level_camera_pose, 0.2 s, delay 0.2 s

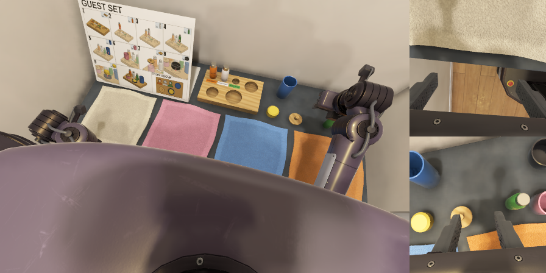R 398 546 322, 16 90 41, 93 0 -37, 46. L -388 635 202, 0 100 0, 97 0 -24, 110. Base. Head 14 68. Camera 1477, 0 93 38, 100 0 0
R600636330516590541593500463046 L403659301500600500597500476110 B500500500 E500500

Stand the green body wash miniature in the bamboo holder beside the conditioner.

R615642326517590540593500462046
